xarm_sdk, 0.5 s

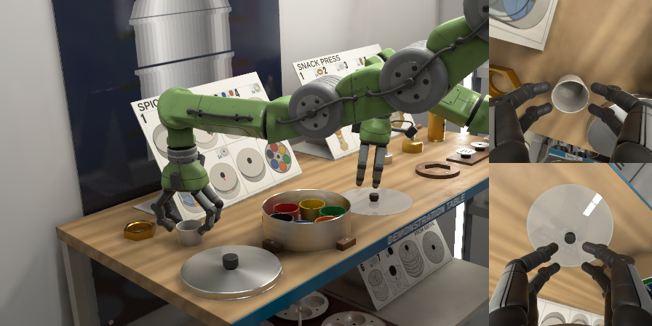R 496 -40 61, 12 8 -99, -58 82 0, 36, tips 18 -26 147, 18 26 147, -18 26 147, -18 -26 147. L 649 370 33, 0 0 -100, -90 -43 0, 55, tips 19 36 136, 18 -36 136, -18 -36 136, -18 36 136. Base. Camera -314 1084 562, 70 -64 -31, -69 -72 -6
right.set_servo_cartesian([495.8, -40.0, 61.3, -179.9, 8.1, -144.9])
right.set_gripper_position(241)
right.move_thumb(18.4, -25.7, 146.7)
right.move_index(18.4, 26.0, 146.6)
right.move_middle(-18.4, 25.7, 146.8)
right.move_ring(-18.4, -25.7, 146.7)
left.set_servo_cartesian([649.1, 370.1, 32.7, 179.9, -0.2, -64.5])
left.set_gripper_position(373)
left.move_thumb(18.5, 35.8, 136.2)
left.move_index(18.4, -35.6, 135.8)
left.move_middle(-18.4, -35.5, 135.8)
left.move_ring(-18.4, 35.7, 135.7)
base.move(0.0, 0.0, 0.0)

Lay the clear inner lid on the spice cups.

right.set_servo_cartesian([495.9, -40.1, 61.2, -180.0, 8.1, -144.9])
right.move_thumb(18.4, -25.7, 146.2)
right.move_index(18.4, 25.7, 146.5)
right.move_middle(-18.4, 25.8, 146.8)
right.move_ring(-18.4, -25.8, 146.7)
left.set_servo_cartesian([648.8, 370.1, 32.3, 179.9, -0.2, -64.5])
left.set_gripper_position(278)
left.move_thumb(18.5, 31.4, 130.9)
left.move_index(18.4, -25.8, 131.1)
left.move_middle(-18.4, -26.1, 131.1)
left.move_ring(-18.4, 25.8, 131.0)
base.move(-0.1, 0.0, 0.0)
